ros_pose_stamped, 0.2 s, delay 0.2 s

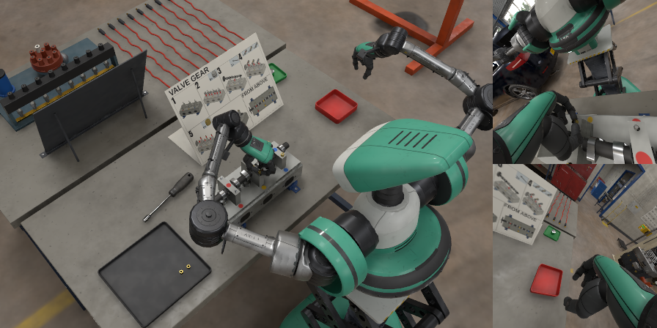R 472 -401 251, -1 0 -100, 97 -26 -1, 22, tips 15 21 124, 16 72 125, 6 44 74, -10 40 66, -21 39 60. L 429 86 153, -1 1 -100, 82 58 0, 0, tips 18 -35 105, 20 -55 108, 6 -44 69, -10 -40 61, -21 -40 55. Base. Camera -256 697 1404, 47 -38 -80, -65 -76 -2
right_pose: {position: {x: 0.4722, y: -0.4013, z: 0.2510}, orientation: {x: -0.793, y: -0.610, z: 0.002, w: 0.002}}
right_gripper: {position: 0.0223}
right_thumb: {thumb_x: 0.0152, thumb_y: 0.0207, thumb_z: 0.1243}
right_index: {index_x: 0.0156, index_y: 0.0724, index_z: 0.1251}
right_middle: {middle_x: 0.0061, middle_y: 0.0437, middle_z: 0.0740}
right_ring: {ring_x: -0.0096, ring_y: 0.0398, ring_z: 0.0663}
right_little: {little_x: -0.0208, little_y: 0.0390, little_z: 0.0600}
left_pose: {position: {x: 0.4286, y: 0.0864, z: 0.1533}, orientation: {x: -0.459, y: -0.888, z: -0.001, w: 0.004}}
left_gripper: {position: 0.0000}
left_thumb: {thumb_x: 0.0176, thumb_y: -0.0353, thumb_z: 0.1055}
left_index: {index_x: 0.0202, index_y: -0.0554, index_z: 0.1075}
left_middle: {middle_x: 0.0062, middle_y: -0.0435, middle_z: 0.0690}
left_ring: {ring_x: -0.0099, ring_y: -0.0401, ring_z: 0.0613}
left_little: {little_x: -0.0206, little_y: -0.0396, little_z: 0.0552}
base: {forward: 0.0000, left: 0.0000, turn_left: 0.000}

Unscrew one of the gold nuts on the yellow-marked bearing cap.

right_pose: {position: {x: 0.4717, y: -0.4003, z: 0.2514}, orientation: {x: -0.793, y: -0.610, z: 0.003, w: 0.002}}
right_thumb: {thumb_x: 0.0152, thumb_y: 0.0208, thumb_z: 0.1243}
right_index: {index_x: 0.0156, index_y: 0.0725, index_z: 0.1251}
right_ring: {ring_x: -0.0097, ring_y: 0.0397, ring_z: 0.0662}
right_little: {little_x: -0.0206, little_y: 0.0391, little_z: 0.0601}
left_pose: {position: {x: 0.4303, y: 0.0894, z: 0.1539}, orientation: {x: -0.022, y: -1.000, z: -0.002, w: 0.004}}
left_thumb: {thumb_x: 0.0188, thumb_y: -0.0422, thumb_z: 0.1025}
left_index: {index_x: 0.0203, index_y: -0.0488, index_z: 0.1039}
left_middle: {middle_x: 0.0062, middle_y: -0.0435, middle_z: 0.0646}
left_ring: {ring_x: -0.0099, ring_y: -0.0406, ring_z: 0.0584}
left_little: {little_x: -0.0206, little_y: -0.0398, little_z: 0.0527}
base: {forward: 0.0001, left: -0.0001, turn_left: 0.000}
